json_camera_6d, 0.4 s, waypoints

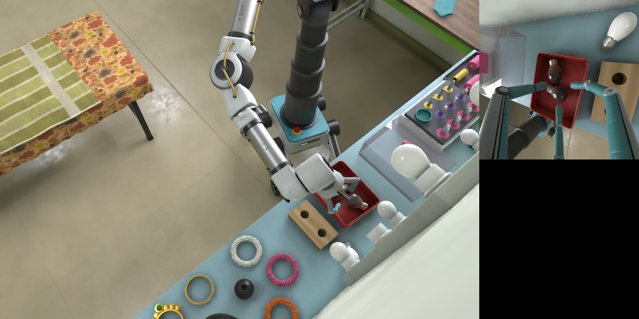R 316 108 1180, 43 26 86, -86 40 31, 58, tips 0 -36 199, 30 17 200, -31 17 200. Base. Camera 1194, -4 -47 -88
{"arm": {"position": [0.316, 0.108, 1.180], "rotation": [0.267, 0.877, -0.399, -0.860, 0.403, 0.312], "gripper": 0.058, "thumb": [0.000, -0.036, 0.199], "index": [0.030, 0.017, 0.200], "middle": [-0.031, 0.017, 0.200]}, "base": [0.000, 0.000, 0.000]}

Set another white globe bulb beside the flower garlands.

{"arm": {"position": [0.319, 0.153, 1.138], "rotation": [-0.436, 0.827, -0.355, -0.828, -0.215, 0.517], "gripper": 0.057, "thumb": [0.000, -0.035, 0.200], "index": [0.030, 0.017, 0.200], "middle": [-0.031, 0.017, 0.200]}, "base": [0.000, 0.000, 0.000]}
